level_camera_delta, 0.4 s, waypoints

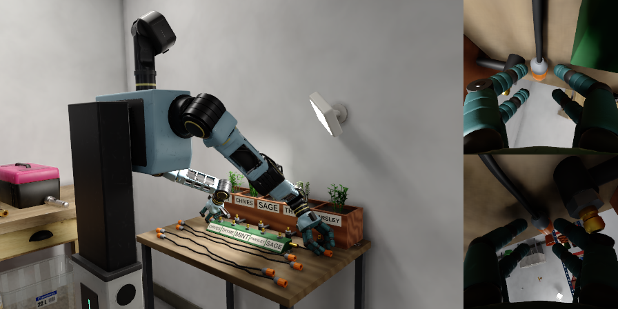R 317 473 1168, 44 76 -47, 87 -23 44, 31, tips 19 -24 131, 19 23 131, -19 23 131, -19 -23 131. L -117 473 1587, -33 71 62, -72 24 -66, 30, tips 18 23 131, 19 -23 131, -19 -23 131, -19 23 131. Base. Camera 1305, 0 11 99, 100 2 0

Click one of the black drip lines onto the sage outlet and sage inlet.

R500501500500500500489t500505500i500494500m500494500r500506500 L500501500500500500490t500495500i500505500m500505500r500495500 B500500500
